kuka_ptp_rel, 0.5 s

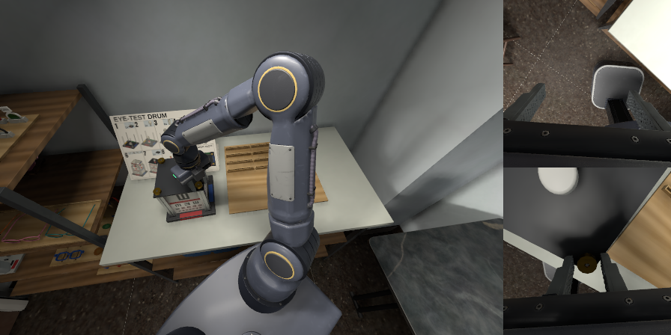R joints -11 24 3 108 -25 55 25, 421 -156 1041, 0 0 -100, 8 -100 0, 35. L joints 4 9 -1 90 -20 79 -2, 423 331 1174, 0 0 -100, 0 -100 0, 110. Torso joints 594. Base. Head -42 52. Camera 28 -50 1600, 46 -41 -79, -67 -74 0

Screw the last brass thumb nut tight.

R: PTP_REL {A1 1.66, A2 0.28, A3 2.07, A4 -0.30, A5 -0.93, A6 0.61, A7 -11.85}
R: GRIP(14.2)
